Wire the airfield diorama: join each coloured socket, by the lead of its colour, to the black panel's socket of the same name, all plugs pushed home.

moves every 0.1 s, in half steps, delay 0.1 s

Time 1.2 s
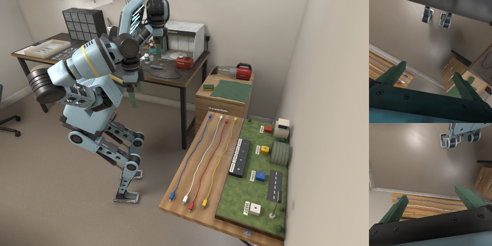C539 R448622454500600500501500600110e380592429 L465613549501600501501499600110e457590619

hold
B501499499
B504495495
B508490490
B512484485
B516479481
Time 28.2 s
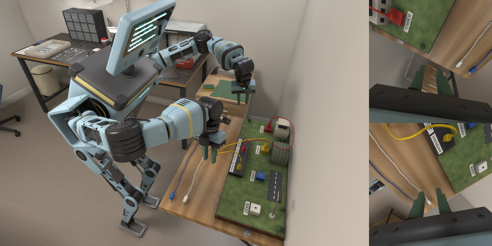C539 R518662403500597476578485439027e457602370 L569662501516597518402513517027e524602560

R428526429463480539500 L430526525553516496500e500478456
R433534434462478537500 L434532523551516497500e503486448
R440546439464478536500 L439544521549516497500
R448554449466482533500e515514509 L446552518545514497500
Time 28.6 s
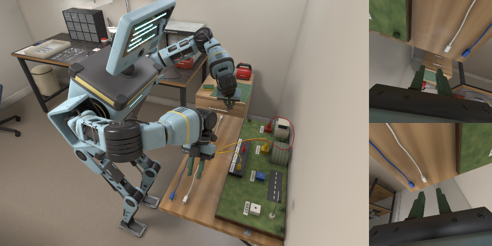C539 R503668389481584449589493456027e456602369 L554668507523583550406507532027e523598552

R464558464476488524500e517520508 L462558513532508499500
R479554479486492513500 L477554508518504501500
R491536491 L490534502507502501500
L496514500
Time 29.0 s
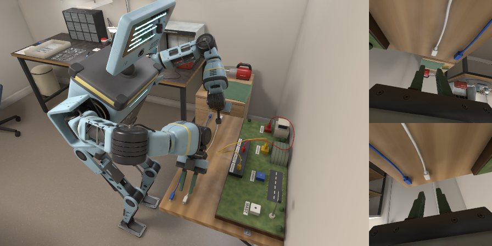C539 R496680382475571435593500464027e459606370 L547679509528571565408501538027e526602542

hold
hold
R501522502 L500522500
R501542502 L500542500
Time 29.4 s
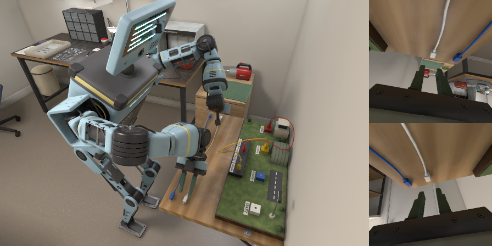C539 R496681382475572435593500464027e459607370 L547680509528571565408501539027e526603541

R500544500 L500546500
R500534500 L502534499
R498522501 L500522500
R498512501 L500514500
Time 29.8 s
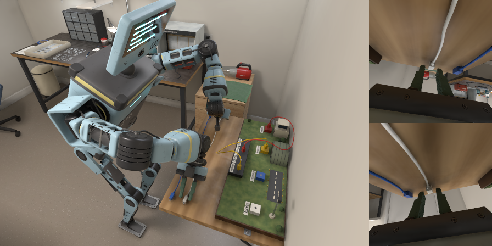C539 R496689382475572435593500464027e461612370 L547689509528571565408500539027e528608539

R500506500
hold
hold
R500498500500500500473 L500500500500500500473
hold
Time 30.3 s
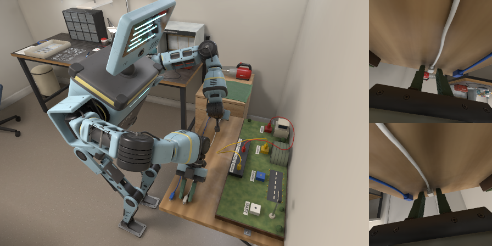C539 R496690382475572435593500464027e461613370 L547690509528571565408501539027e528609539

hold
hold
hold
hold
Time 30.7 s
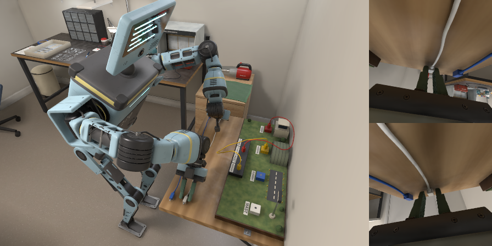C539 R496690382475572435593500464017e461613370 L547690509528571565408500539012e528609539

hold
hold
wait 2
R507466497505502498500 L500464491493496499500
R515434493511504491500 L500432480484492498500
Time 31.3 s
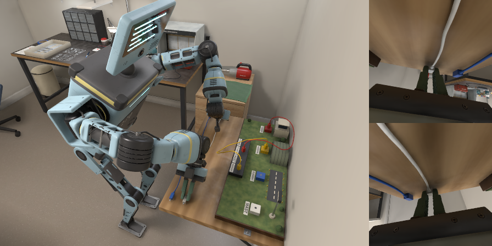C539 R496690382475572435593500464012e461613370 L547690509527571565408500538012e528609539

R520428491522508481500 L498424470472486495500
R523442487531512475500 L498438461461480496500
R530450484534514474500 L501446453456478496500e487470539
R534456483536514473500 L501454449454476495500
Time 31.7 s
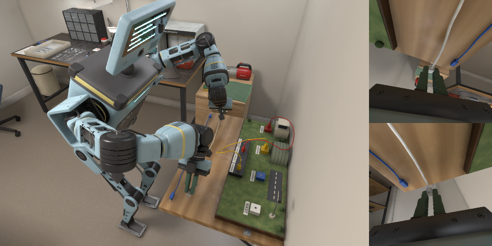C539 R501675379482585451590494457012e452606364 L547674502523584549404511526012e526602546

R538462483536514473500 L499458444454476495500
R542464481535514471500e456500471 L500460441454478495500
R543468478533514472500e463500477 L500464436455478494500
R547470477533514472500e465512476 L500466432455478494500
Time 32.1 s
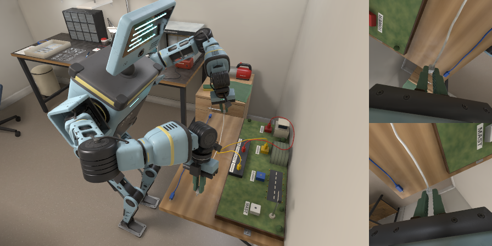C539 R509667376498597477583489445012e442606357 L546665490520595522402520504012e524598553

R548476476535514471500e472522477 L500470428454478495500
R548480476535514471500e476522480 L499474426454478495500
R551482477533514472500 L499478424454476495500
R551486477533512472500 L499480424454478495500
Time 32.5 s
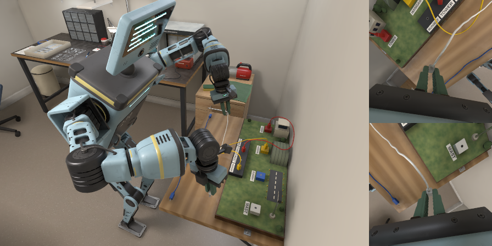C539 R520661371517599502574488434012e436609352 L546659474523597493404521480012e523598555

R553490476535512471500 L500486423454478495500
R553494476535514471500 L500490423455478494500
R551498477535514471500 L499494426455478492500
R548500476533514472500 L499498426455478492500e506512489
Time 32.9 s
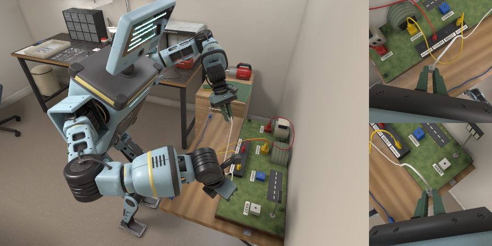C539 R531659366538589524565493424012e434616349 L546656458530589465410514458012e524601554

R550506475532514473500 L499504426455478494500
R550512475529512476500 L498508427461480496500
R547516479520508482500 L498512433472486497500
R539518485513506490500 L499514444484492498500
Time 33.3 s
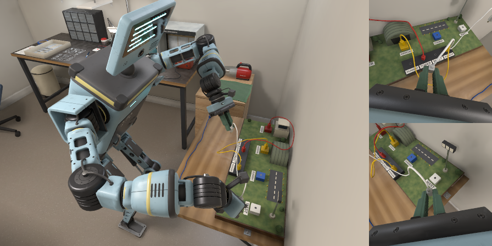C539 R542661360556574538557500418012e434624349 L545657442540574446418502442012e526605550

R523510492 L500510467
L500504489497500499500
hold
hold
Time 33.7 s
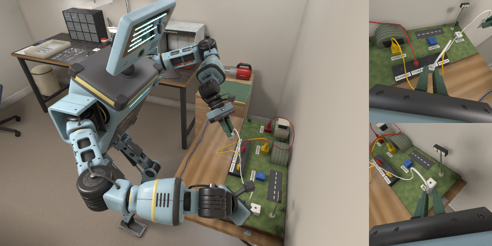C539 R546663359559570540555501417012e438628350 L545659435542571443419500441012e528608544

L501502502
hold
L501502502
L501502502
L501502502
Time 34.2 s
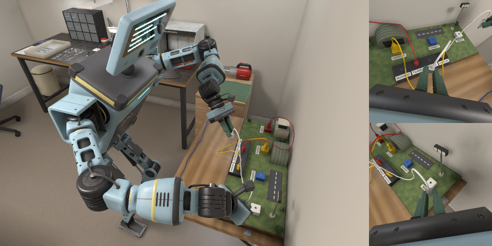C539 R546663359559570540555501417012e438628350 L545659436542571443419500441012e528608544

hold
hold
R512506508 L510512489e501500487
R524514515 L520528476
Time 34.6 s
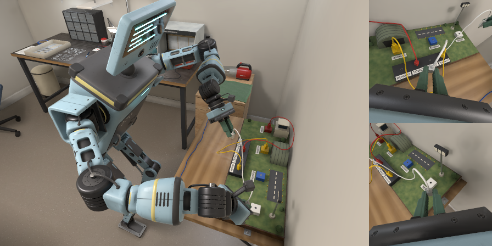C539 R546663359559570540555501417012e438628350 L545659436542571443419500441012e528608544

R535524519499500498500 L526540466
R538530520 L530544464
R535532524 L527544463
R530534524 L525542467
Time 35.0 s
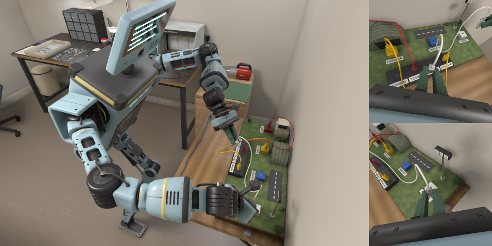C539 R553667363559570540556500417012e444630354 L551667429542571443419500441012e529613537

R523534516 L517536475
R517530512 L511530482e500516480
R509526509 L505526487e499508483
R505520506e509504505 L505520491e502510490
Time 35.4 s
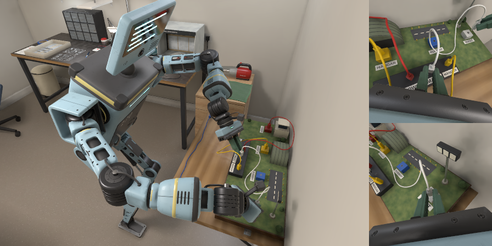C539 R558674366559570540555500417012e449633357 L555675424542571443419500441012e529618531

R503518503 L503518497e500510491
R503522501 L501522502e501512497
R503532501 L503532501
R503540501 L502542499
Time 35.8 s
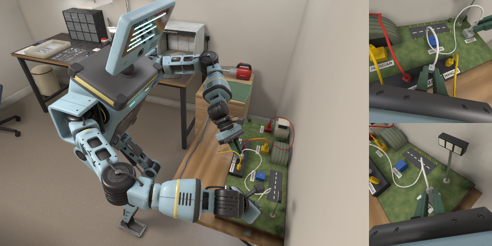C539 R559677367560569540555500417012e450634358 L555678422542570442419500441012e529620529

R503538501 L504540498
R503532503
hold
hold
R501514502 L501516502
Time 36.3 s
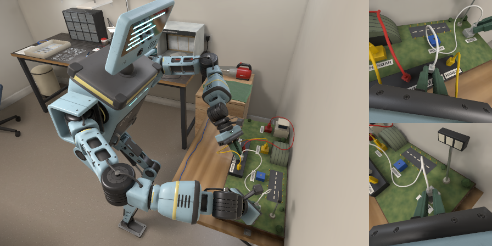C539 R558679367561568540555500416012e450636358 L555679422543568441419500441012e529622529

R500500500 L501502502
R498496501 L499498503
hold
hold
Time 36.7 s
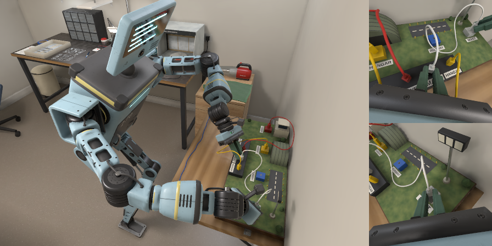C539 R559679367559570540555501417012e450635357 L555679422542570442419499441012e529621530

R498496501500498500515 L499498503502498499515
hold
hold
hold
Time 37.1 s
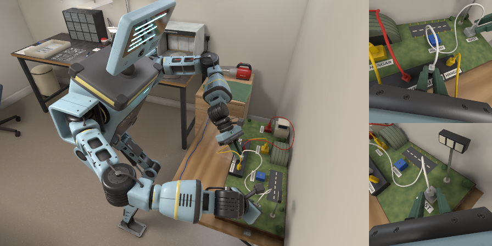C539 R558678367559570540556500417027e450634358 L555679422542570443420500440012e529621529

hold
hold
hold
hold
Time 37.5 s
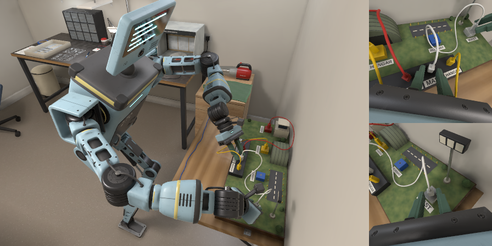C539 R558678367559570540556500417027e450634358 L555679423542570443420500440027e529621529

R497498497 L497496503
R477474488499500503500 L485474524503502501500
R455450479494498505500 L472450545507504501500
R443444482482494513500 L469444558521510504500
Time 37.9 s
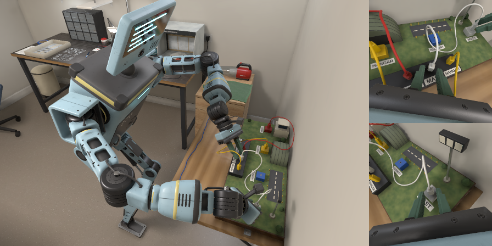C539 R557676366558570540556501417027e448633356 L554677425542571444419500441027e529619531

R443456491471488524500 L471454562538518507500e485424520
R446466498467486528500 L476464564547522507500
R446474502463486530500 L479472565547524507500
R442480507463486530500 L478480569548524509500
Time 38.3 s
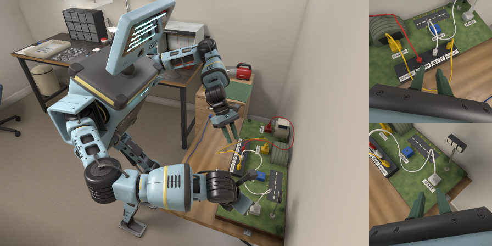C539 R544666364545584529562494422027e442622353 L548666438534584458413511451027e527605537

R438480513464486532500 L477480576548524509500
R431484518464486532500e495450509 L478484582549524506500
R427488522465486529500e493450508 L479490589549522506500
R424494526465486529500 L478496598550522508500
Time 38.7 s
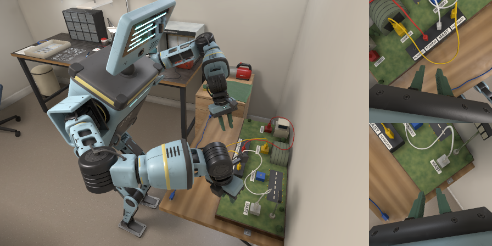C539 R531662366523597507572488431027e441611354 L543662454525596484406520473027e525599539

R421498529466486531500 L478498602548522509500
R418504533464486532500 L479504604547524507500e491482519
R417510535463486530500 L480510606549524506500e492484517
R418516537465486529500 L480514606549522506500e496492515
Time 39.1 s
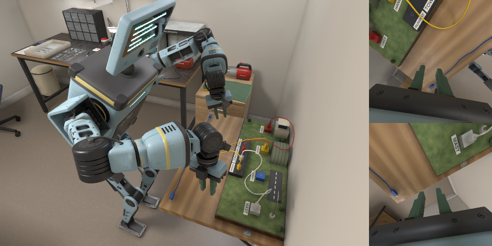C539 R514662372502598482581488443027e440604356 L539662475520597514402521497027e523595544

R420520536466486531500 L482518605549522506500e498496514
R424528536464486532500 L484528600549522506500e501502506
R431532536465486529500 L485534592549522506500e504506498
R436544533467486528500 L487544583545522508500e507514492
